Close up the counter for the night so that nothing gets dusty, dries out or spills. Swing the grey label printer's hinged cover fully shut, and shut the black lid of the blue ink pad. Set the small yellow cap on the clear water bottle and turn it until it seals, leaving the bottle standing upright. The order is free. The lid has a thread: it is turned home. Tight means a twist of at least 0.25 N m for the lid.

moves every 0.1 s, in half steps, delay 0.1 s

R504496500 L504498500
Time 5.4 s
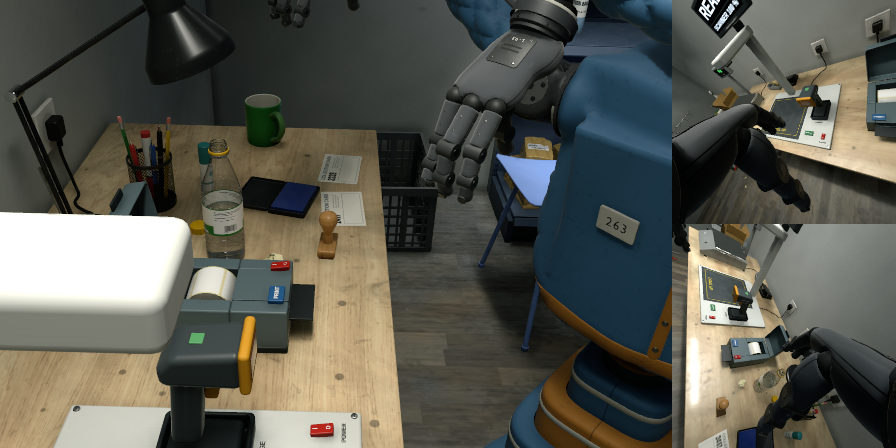C531 R503562500500600500429500430096t517487622i529606624m506607625r482607621e552554574 L544576413500600500571500570096t517513622i529394623m506393625r482393621e627552391

R499498488500502500500
R492498468500506500500
R483500443500512500500
R474502423500516502500
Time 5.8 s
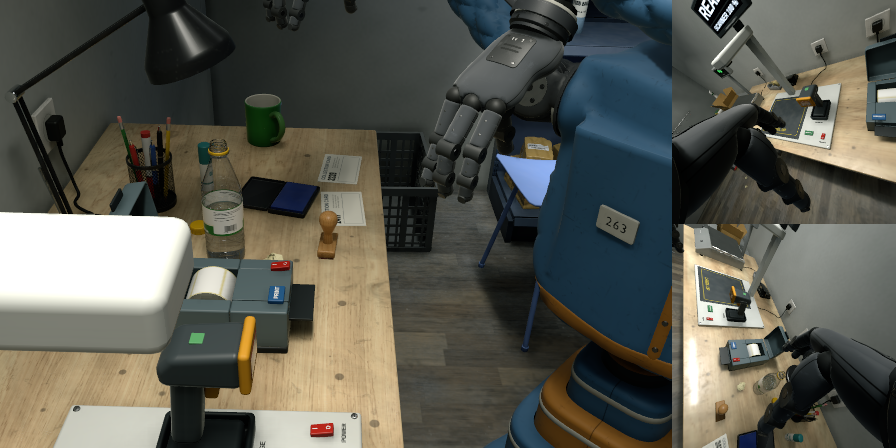C531 R500562493501600500425501433096t517487622i529606623m506607625r482607621e552549570 L544577413500600500571500570096t517513622i529394623m506393625r482393621e627552391

R466508414500518502500
R458514416500522500500
R452520421498524502500e472468420
R446528427498524502500e462486424
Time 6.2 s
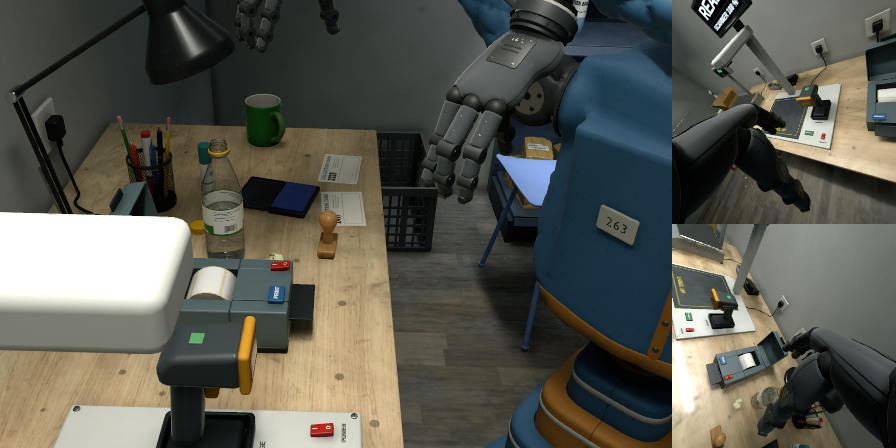C531 R492565476501600501417501444096t517487622i529606623m506607625r482607621e550540557 L544577413500600500571500570096t517513622i529394623m506393625r482393621e626552391

R441536437498526502500e450504427
R437540445498526502500e446516431
R434546453498526502500e447524433
R434550459500524502500e451528435
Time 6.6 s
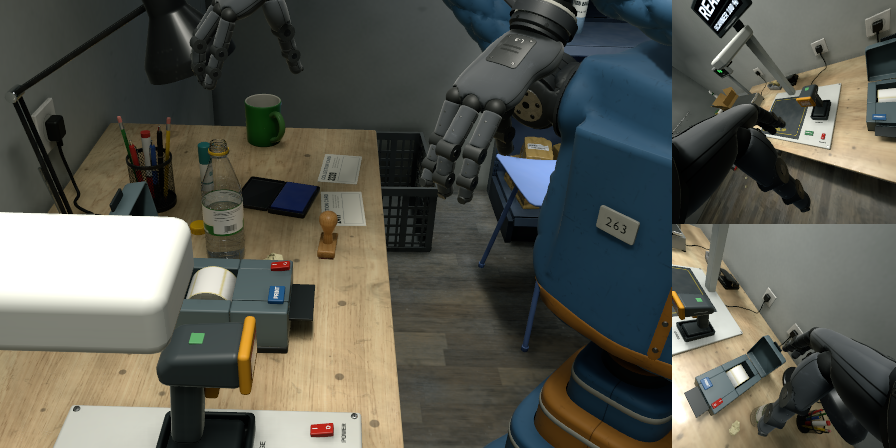C531 R479574463501600500408501461096t517487622i529606623m506607625r482607621e541540542 L543577413500600500571500570096t517513622i529394623m506393625r482393621e626552391

R434554463500524502500e451534435
R432554464498524502500e453540435
R432556468498522502500e455544434
R434556468500520502500e460548430
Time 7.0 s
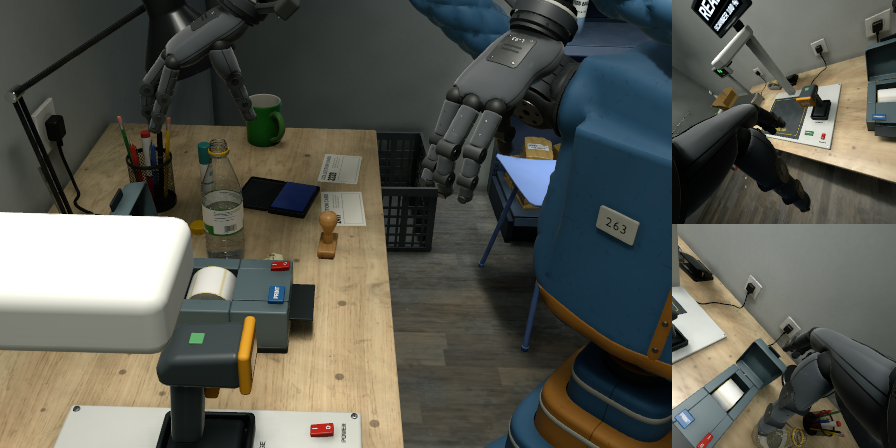C531 R461588453501600500402501480096t517487622i529606623m506607625r482607621e529549524 L544577413500600500571500570096t517513622i529394623m506393625r482393621e627552391

R434556467500520502500e462556424
R434556465500520502500e470558414
R443550471500516502500
R459534476500512502500e484554431
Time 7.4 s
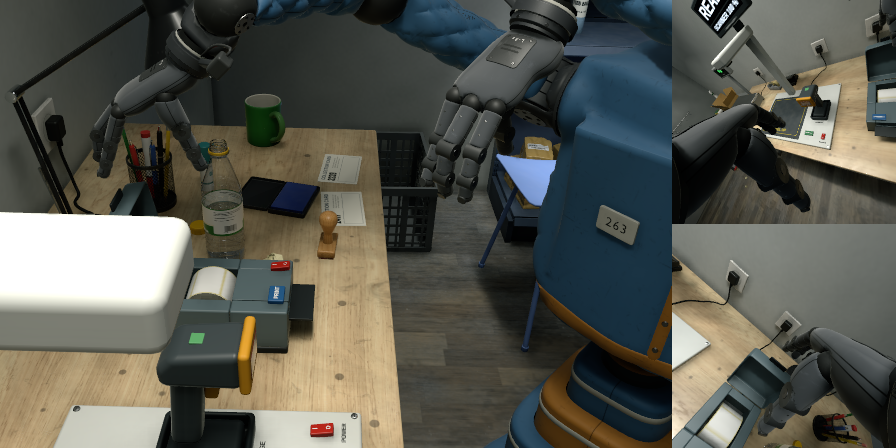C531 R448599447501600500400501493096t517487622i529606623m506607625r482607621e523558512 L543577413500600500571500570096t517513622i529394623m506393625r482393621e627552391

R477516487e486546457
R492506498500504502500e493530482
R502496502e496512492
Re500504492
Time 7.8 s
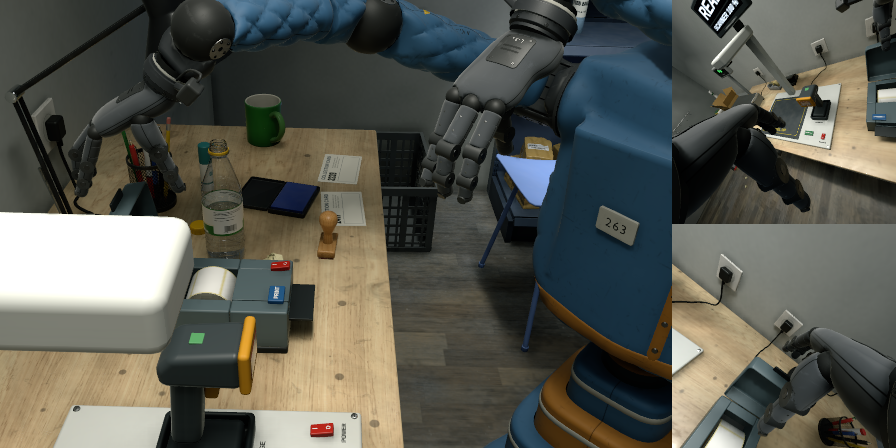C531 R443603444500600500400500498096t517487622i529606623m506607625r482607621e521566503 L544576413500600500571500570096t517513622i529394623m506393625r482393621e627552391

hold
hold
hold
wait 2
R508496502
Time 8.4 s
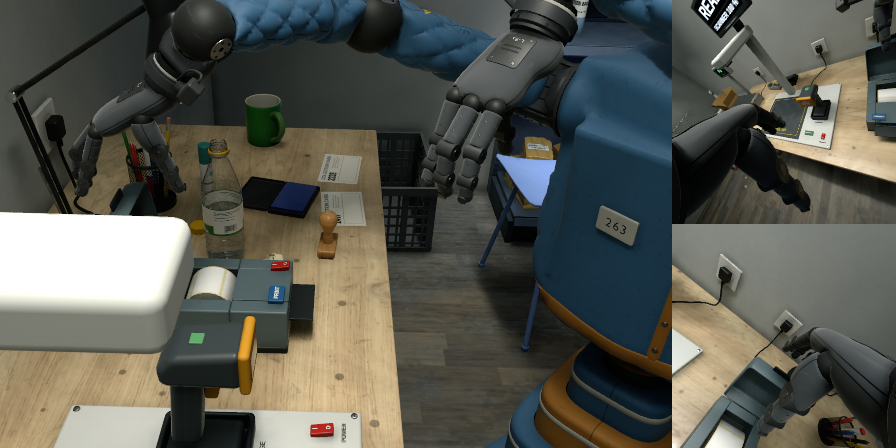C531 R443603444500600500400500498096t517487622i529606623m506607625r482607621e521566503 L544577413500600500571500570096t517513622i529394623m506393625r482393621e627552391

R510494503
hold
hold
hold
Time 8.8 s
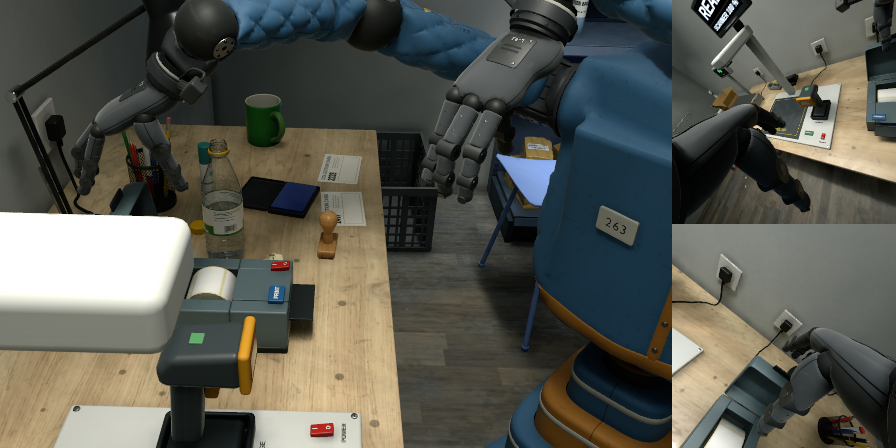C531 R444603444500600500400500498096t517487622i529606623m506607625r482607621e521565504 L544577413500600500571500570096t517513622i529394623m506393625r482393621e627552391

R504526500
R504556500
R502570500
R506562500
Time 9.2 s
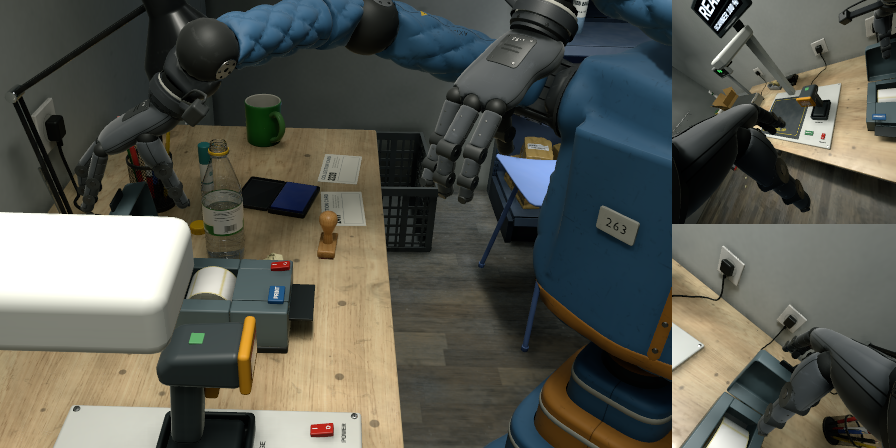C531 R443613444500600500400500498096t517487622i529606623m506607625r482607621e519569506 L543577413500600500571500570096t517513622i529394623m506393625r482393621e626552391

R522530501
R540498500500500498500
R558476499498500496500
R574472498498500494500
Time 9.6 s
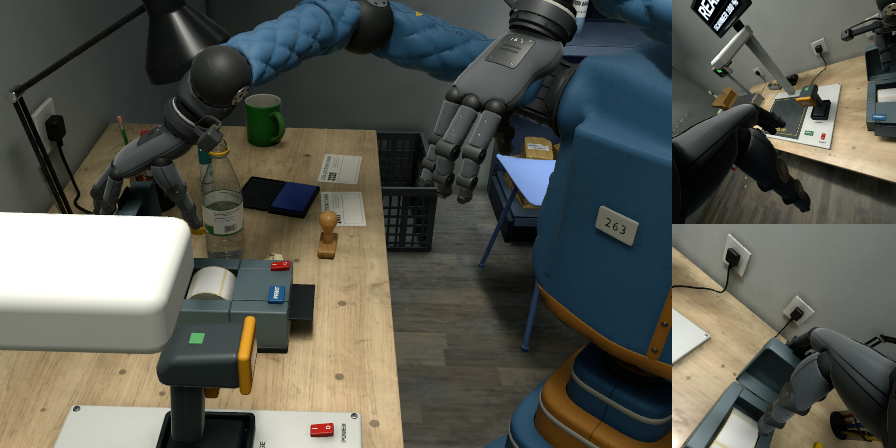C531 R449617444501600500400501498096t517487622i529606623m506607625r482607621e519568510 L543577413500600500571500570096t517513622i529394623m506393625r482393621e627552391

R580474500500500492500
R580482500501500490500
R580494498501500490500
R582504498501498490500
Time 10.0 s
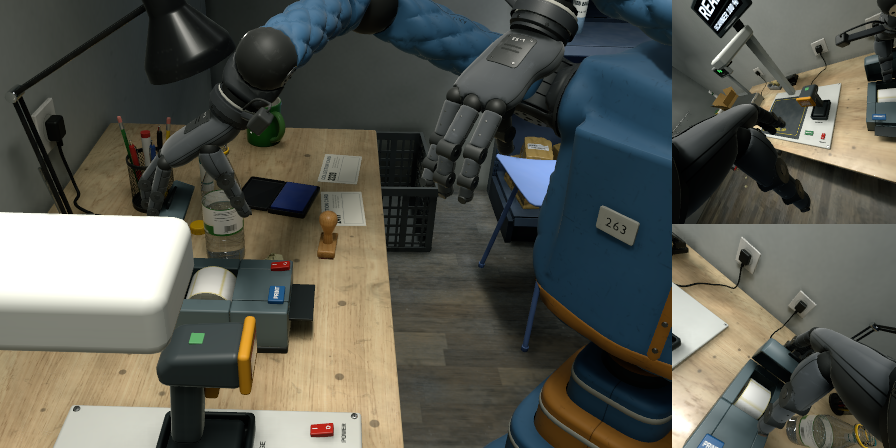C531 R468613444507600500400507498096t517487622i529607623m506607625r482607621e521562518 L544577413500600500571500570096t517513622i529394623m506393625r482393621e627552391

R580518498501498488500e497504512
R574528500501500488500
R562538499501500490500
R550540499501500490500
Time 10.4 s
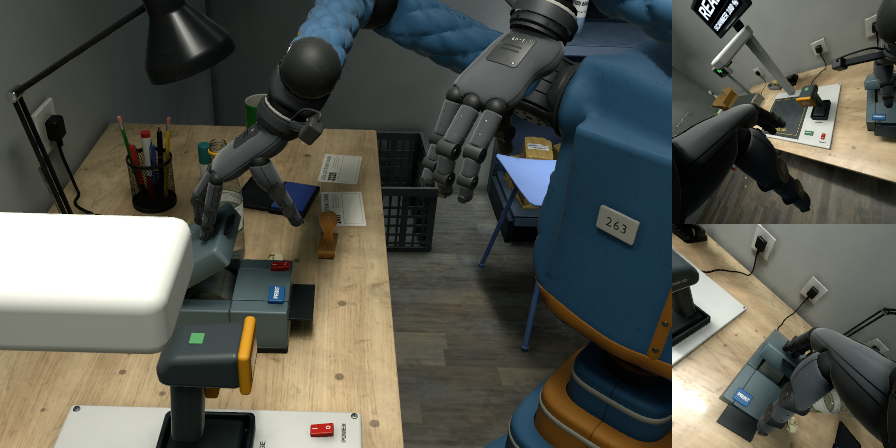C531 R482618444514599500401514497096t517487622i529606623m506607625r482607621e521562522 L544577413500600500571500570096t517513622i529394623m506393625r482393621e627552391

R538538500500500492500
R528532499498500494500
R518528501
R514524501500500496500
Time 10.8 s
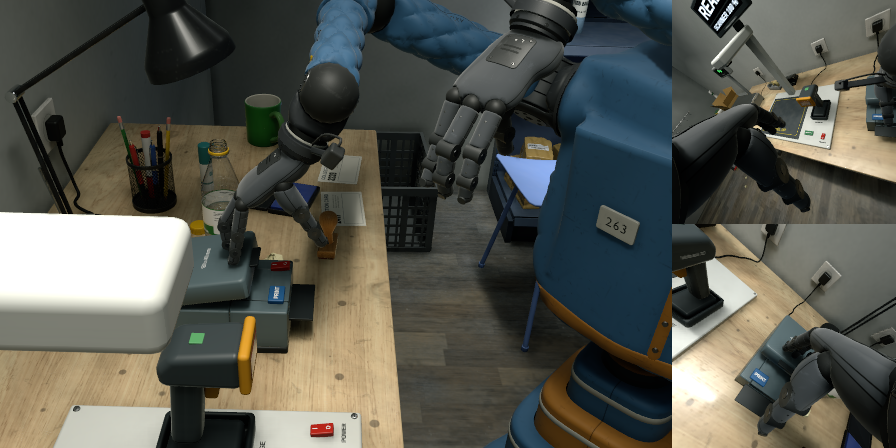C531 R489627444519598499402519497096t517487622i529606623m506607625r482607621e520564523 L544577413500600500571500570096t517513622i529394623m506393625r482393621e626552391

R510516501
R508510498
hold
R504502500
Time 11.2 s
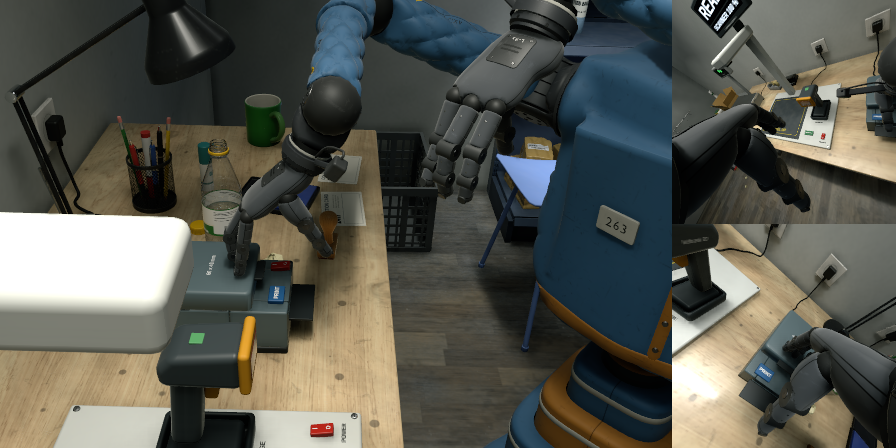C531 R491630444520598500402520497096t517487622i529606623m506608624r482607621e519566522 L544576413500600500571500570096t517513622i529394623m506393625r482393621e627552391

hold
hold
R504488500t500502501i500497501m500496501r500497500
R506472504498500498500t500503501i500498501m500498501r500495500
R509460526492502502500t500514504i500493503m500495501 L504496500
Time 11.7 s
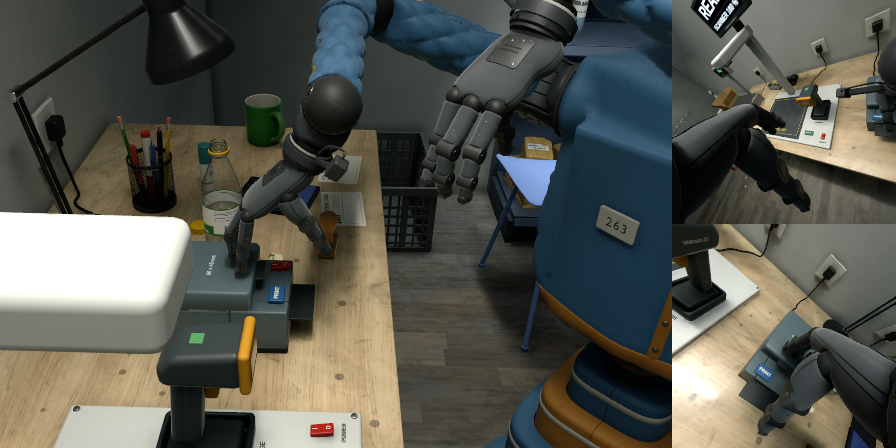C531 R491628444520598499402520497096t517489622i529604624m506605625r482604621e520565523 L543577412500600500571500570096t517513622i529394623m506393625r482393621e626552391

R513458557484506505500t500527504i499486503m500492500e506510580
R518464583476510507500t500501500i500498500m500497499e510532615
R521470595472510509500e519552631
R521476599471510511500
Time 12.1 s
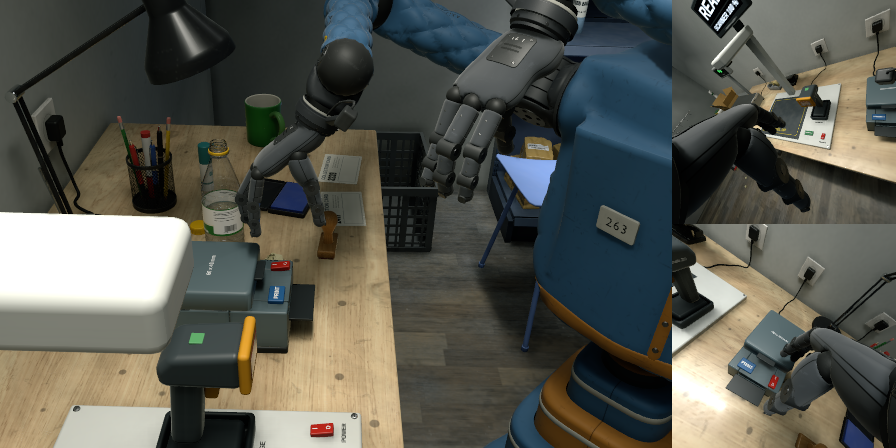C531 R493621457516598485401516500079t517503626i528597626m506600625r482602621e521568540 L544576413500600500571500570096t517513622i529394623m506393625r482393621e626552391

R519480599472510509500m500501500
R515480599472510509500i500501500
R509482601472510509500t500499500
R501486598472512509500
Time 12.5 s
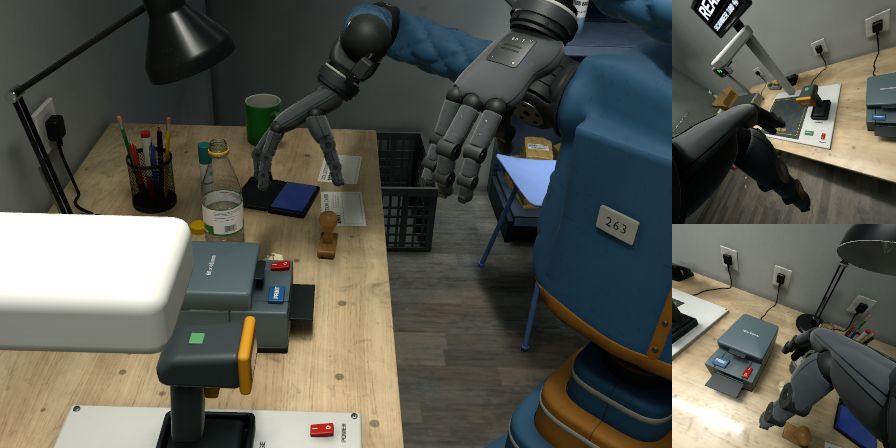C531 R496617478507592462401509505093t517492623i529602624m506602624r482602621e530588568 L544576413500600500571500570096t517513622i529394623m506393625r482393621e627552391

R493490594472512509500e571628554
R482494585471510511500
R470498575469512510500
R455504562470512508500
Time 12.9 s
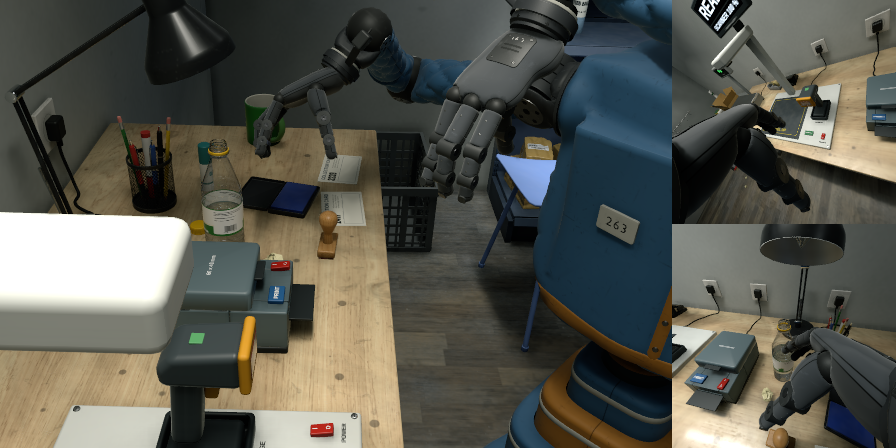C531 R492615497496581441401504512093t517492623i529602625m506602624r482602621e545617581 L544576413500600500571500570096t517513622i529394623m506393625r482393621e627552391

R441512549472512509500
R428518532471512511500
R423522516473510511500
R436518505480508507500e500512494
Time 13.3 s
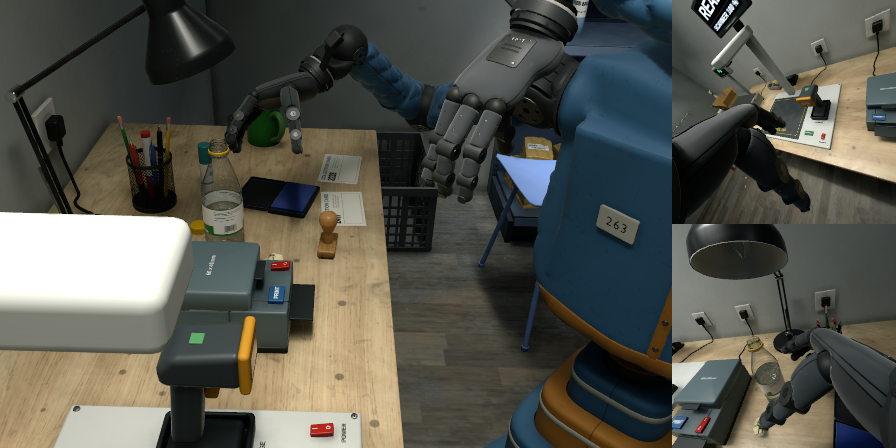C531 R475619506485563424402501520093t517492623i529602625m506602624r482602621e555634580 L543576413500600500571500570096t517513622i529394623m506393625r482393621e627552391

R456512500486506505500
R478504499
R492500500498502502500
hold
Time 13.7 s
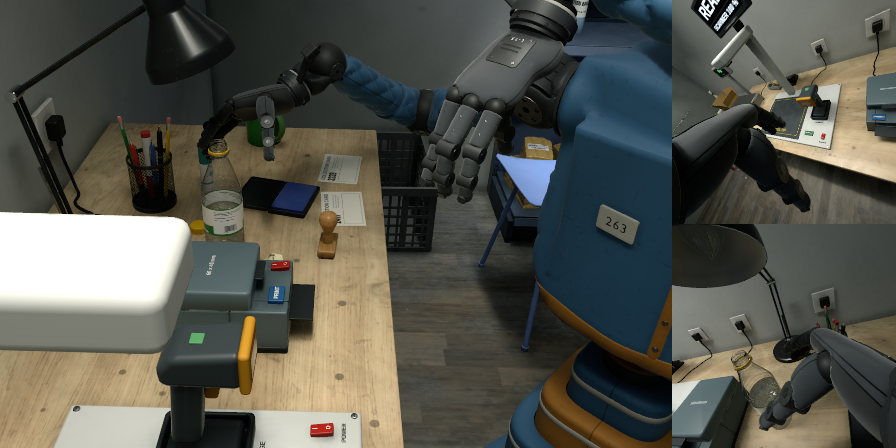C531 R468621505481558421403500523093t517492623i529602625m506602624r482602621e555634580 L543576413500600500571500570096t517513622i529394623m506393625r482393621e627552391

R500498500
hold
hold
R504496500498500500500
hold
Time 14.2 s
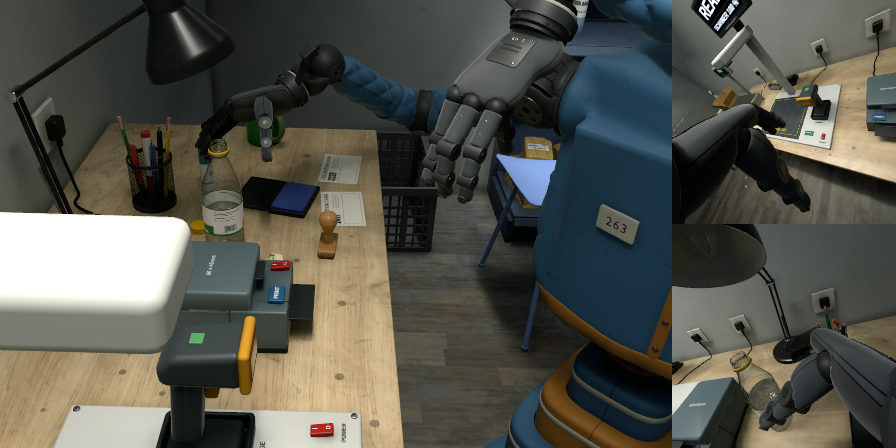C531 R468621505481558421403500523093t517492623i529602625m506602624r482602621e555634580 L544576413500600500571500570096t517513622i529394623m506393625r482393621e627552391

hold
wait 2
R502496498
hold
hold
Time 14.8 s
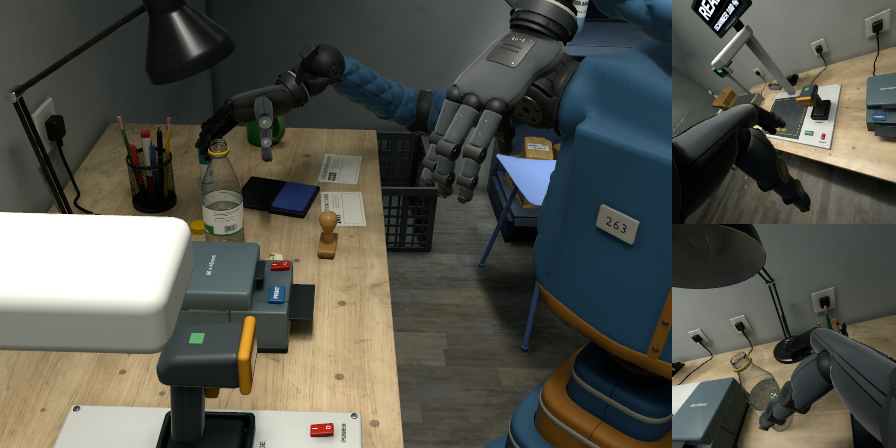C531 R468621505481557420403500523093t517492623i529602625m506602624r482602621e555634580 L543576413500600500571500570096t517513622i529394623m506393625r482393621e627552391

hold
R501504490t500506500i499494500m500495500r500495500
R497514478
R492522466m500495500r500495500
R490530457t500504500i500496500m500495500r500495500
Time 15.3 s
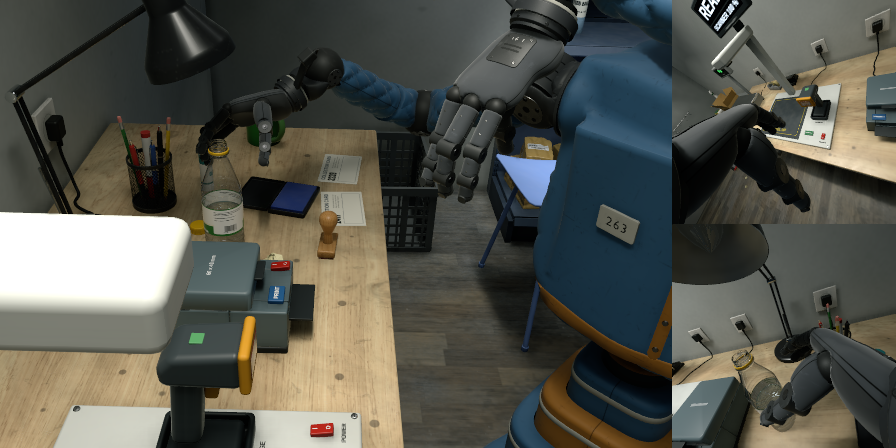C531 R467623503481557420403500523084t517497624i528597625m506598624r483598621e554634579 L544576413500600500571500570096t517513622i529394623m506393625r482393621e627552391

R490534453t500505500i500495500m500495500r500495500
R490532455t500506500i500495500m500495500r500495500
R494524464t500505500i500495500m500495500r500495500
R497516474502502502500t500505500i500495500m500495500r500495500
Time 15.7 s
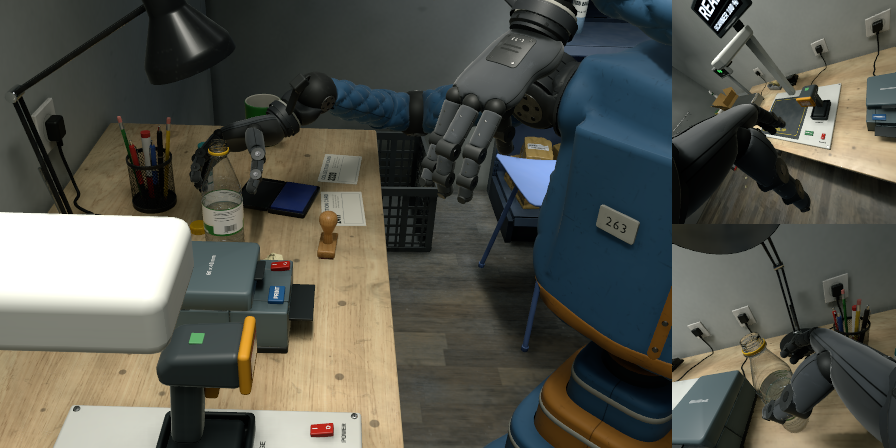C531 R464631493481557420403500523074t517502624i528591625m506593624r483593621e550633577 L543576413500600500571500570096t517513622i529394623m506393625r482393621e627552391

R499506486t500505500i500495500m500495500r500495500
R502500496500500500500t500505500i500495500m500495500r500495500
Rt500504500i500495500m500495500r500495500
Rt500499500i500495500m500495500r500495500
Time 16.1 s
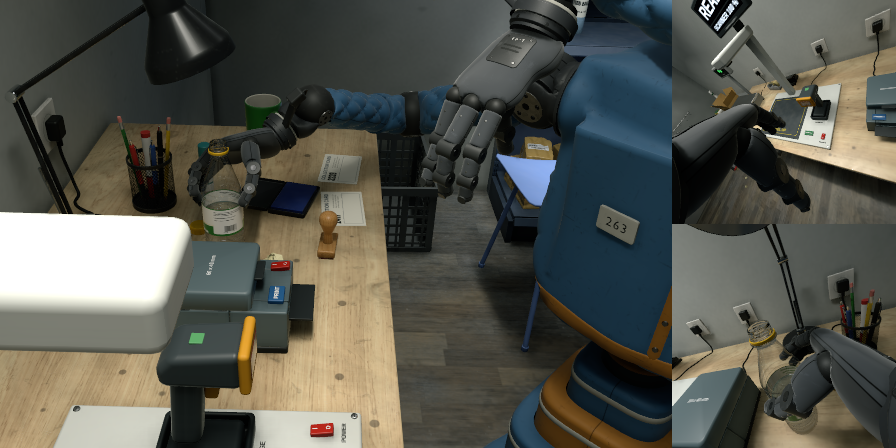C531 R463633489480558421403500524063t517507624i527586625m506587624r484587621e548633575 L544576413500600500571500570096t517513622i529394623m506393625r482393621e627552391

Ri500495500m500495500r500495500
Ri500495500m500500501r500495500
Rt500501500i500499500m500501500r500494500
Rt500515499i500495499m500497499
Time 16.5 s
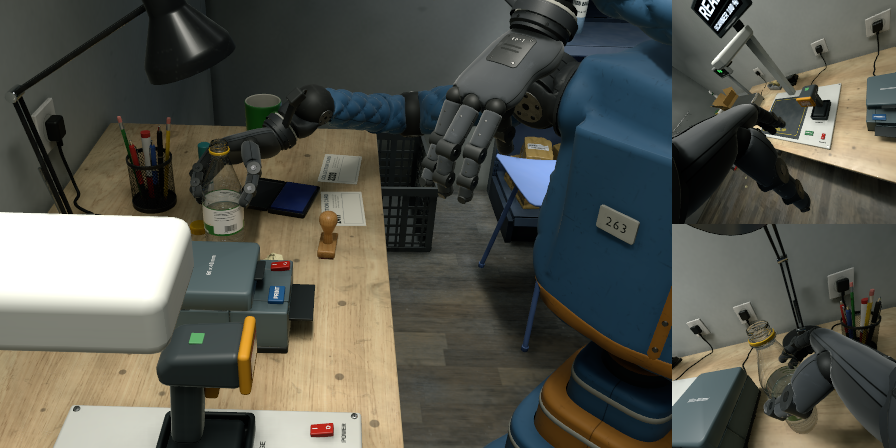C531 R463633489481558421403500524059t517506624i527581625m506582625r484581621e548633575 L543576413500600500571500570096t517513622i529394623m506393625r482393621e627552391

R504494500t501528497i499488498m500492498r500498500e496490504
R504480500t502537493i499482497m500490498r500495499
R510464499500496500500t502534494
R528444491500488500500t504535493i498480497m500487498
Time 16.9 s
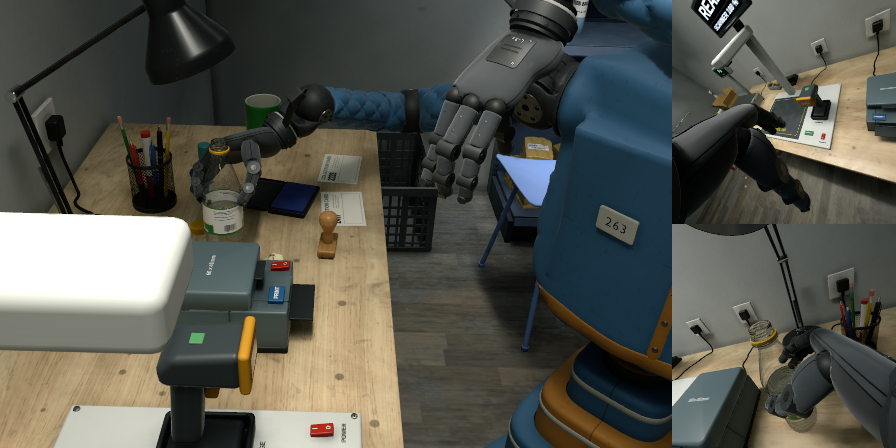C531 R463631489481558421403500523053t516511623i526579624m506582624r485579621e547631576 L543577413500600500571500570096t517513622i529394623m506393625r482393621e627552391

R547436484500478500500r500494499
R563442479500472502500
R573458474500472500500t504535492
R580476470500472500500
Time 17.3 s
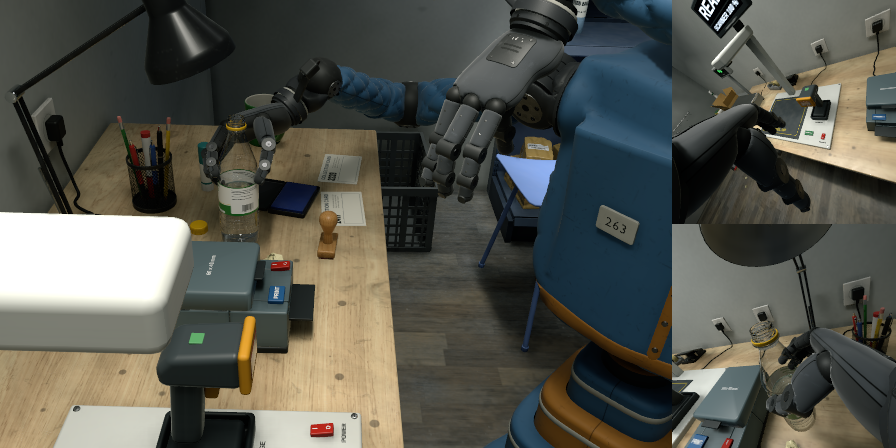C531 R472621486492558419400500509052t516511624i526578625m506581624r485578621e547629577 L544576413500600500571500570096t517513622i529394623m506393625r482393621e627552391

R582490468500474500500
R582502468500474500500e514510505
R580512468500474500500e516510507
R578520468500476500500e516514505
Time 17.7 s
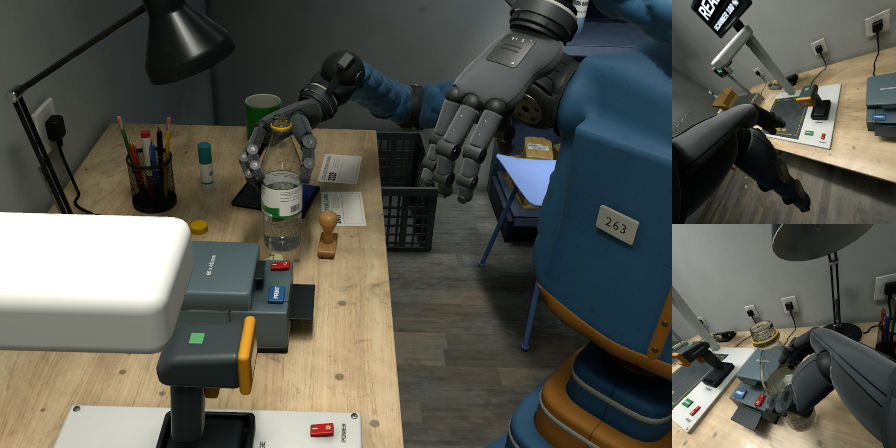C531 R490619480508558419401500490052t516511624i526578625m506581625r485578621e549631578 L543576413500600500571500570096t517513622i529394623m506393625r482393621e627552391

R578526466500478500500e516516503
R576530468498478500500e518516501
R570534472500478500500
R549532481500484500500
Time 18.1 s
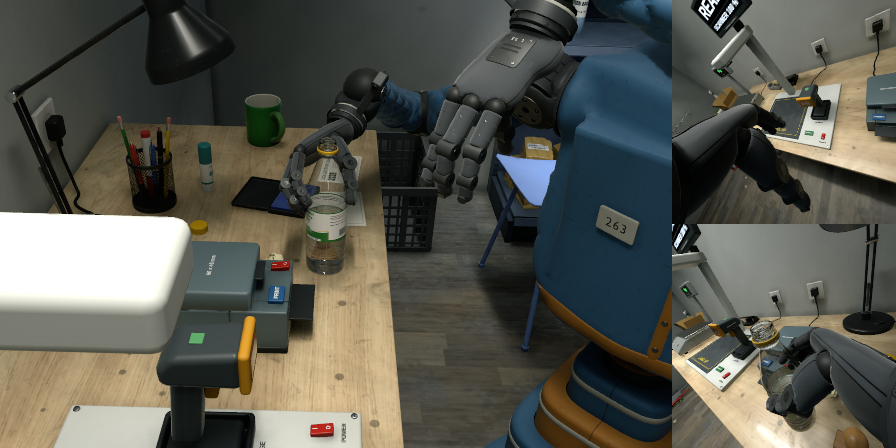C531 R507626473522558421404499473052t516511624i526578625m506581625r485578621e554635579 L543576413500600500571500570096t517513622i529394623m506393625r482393621e627552391

R529528489500492500500
R514520497
R506512498
hold
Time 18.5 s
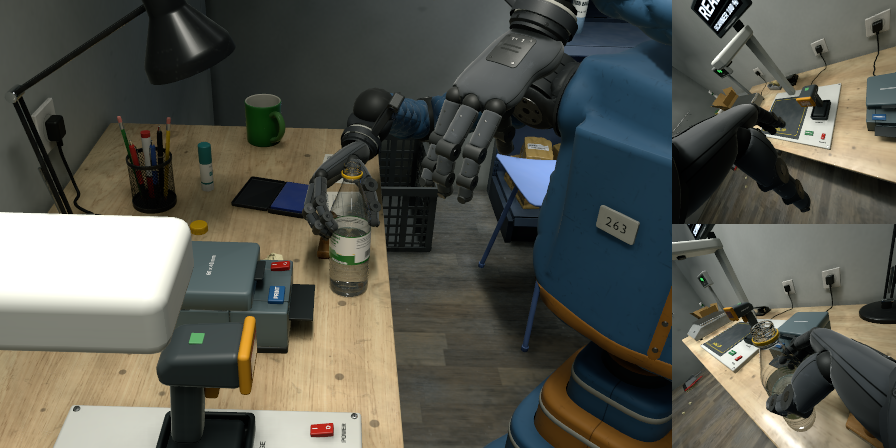C531 R514633470528558423406499465052t516511624i526578625m506581625r485578621e557638579 L543576413500600500571500570096t517513622i529394623m506393625r482393621e626552391

Rt505535492
hold
hold
R504500500t501518498i499490499m500494499r500498500
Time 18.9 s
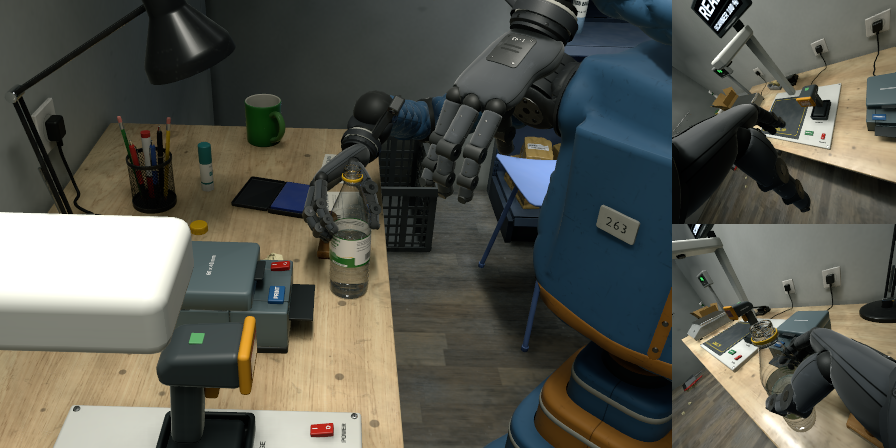C531 R514633470528558423406499465052t518511624i526578625m506581625r485578621e557638579 L543576413500600500571500570096t517513622i529394623m506393625r482393621e626552391

Rt499500500i500499500m500499500r500501500
Rt499499500i500501500m500501500
R502498502t500499500i500501500m500502500r500502500
Rt500499500i500502500m500502500r500502500
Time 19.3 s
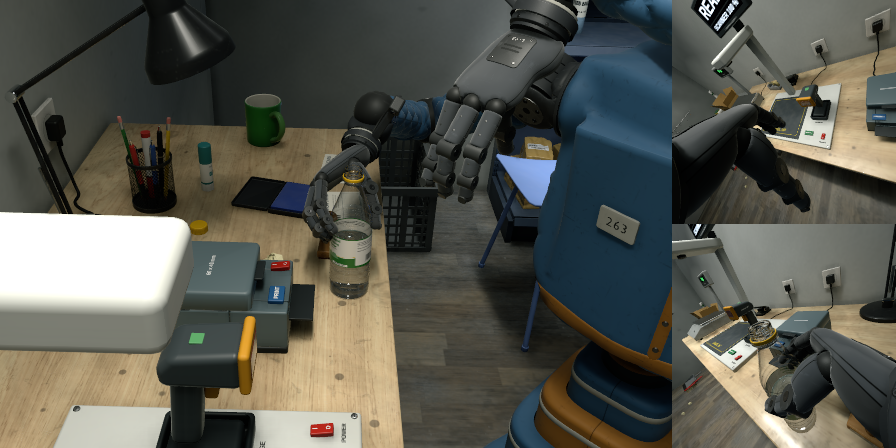C531 R514633469528558423406499465056t517508624i527580625m506582625r485579621e558638579 L544576413500600500571500570096t517513622i529394623m506393625r482393621e626552391

Rt500499500i500502500m500502500r500503500
Rt499494500i501508500m500508500r499509500
Rt499489499i501515499m500513500r499513500
Rt499486500i502518499m500517500r498517500
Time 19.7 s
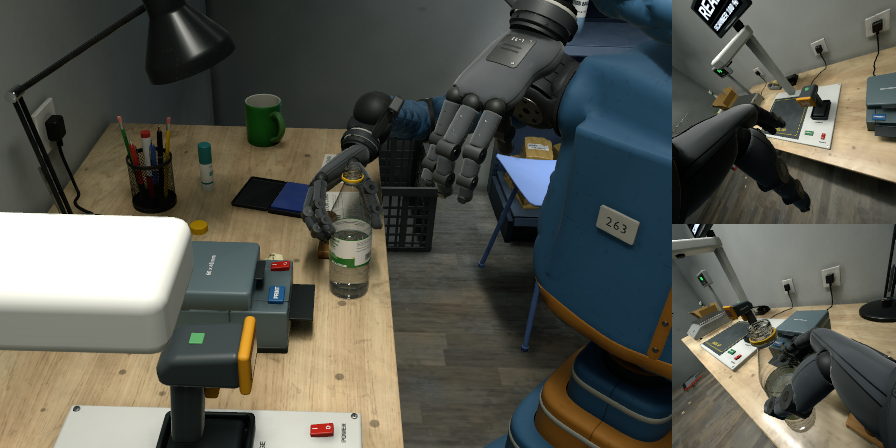C531 R514633470528558423406500465062t517506624i527583625m506585625r484583621e558638579 L543576413500600500571500570096t517513622i529394623m506393625r482393621e626552391

Rt500489500i501515500m500513500r499511500
Ri501507500m500506500r499508500
Rr500504500
hold
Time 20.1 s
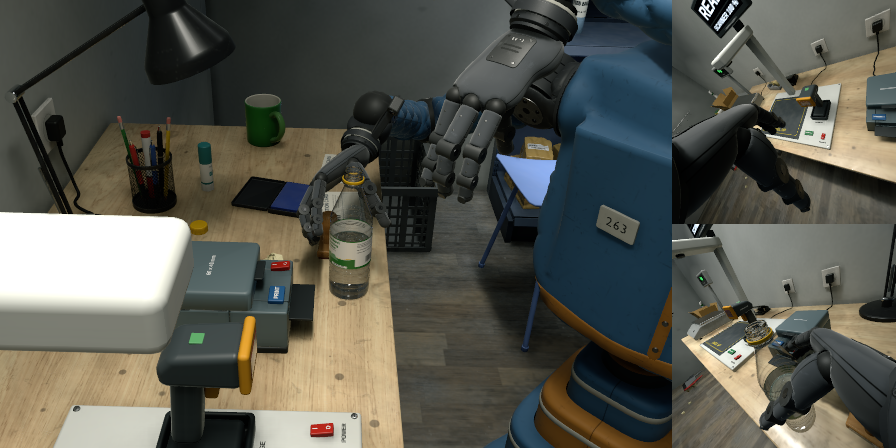C531 R514633470528558423406500465094t517492623i529603624m506602625r483599621e558638579 L544576413500600500571500570096t517513622i529394623m506393625r482393621e626552391

hold
hold
Ri500499500
R502492504
